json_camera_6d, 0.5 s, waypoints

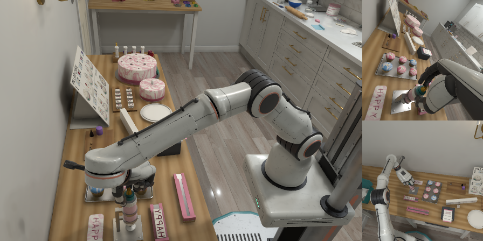R -166 229 892, -9 79 60, 33 -55 77, 41, tips 21 35 176, 34 97 178, 9 98 178, -14 58 87, -31 55 81. Base. Camera 1734, 8 -79 -60
{"arm": {"position": [-0.166, 0.229, 0.892], "rotation": [-0.940, -0.266, 0.215, 0.330, -0.546, 0.770], "gripper": 0.041, "thumb": [0.021, 0.035, 0.176], "index": [0.034, 0.097, 0.178], "middle": [0.009, 0.098, 0.178], "ring": [-0.014, 0.058, 0.087], "little": [-0.031, 0.055, 0.081]}, "base": [0.000, 0.000, 0.000]}

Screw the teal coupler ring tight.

{"arm": {"position": [-0.164, 0.229, 0.891], "rotation": [-0.834, 0.264, -0.485, -0.544, -0.542, 0.640], "gripper": 0.041, "thumb": [0.021, 0.036, 0.176], "index": [0.034, 0.098, 0.178], "middle": [0.009, 0.098, 0.178], "ring": [-0.014, 0.056, 0.093], "little": [-0.030, 0.055, 0.084]}, "base": [0.000, 0.000, 0.000]}
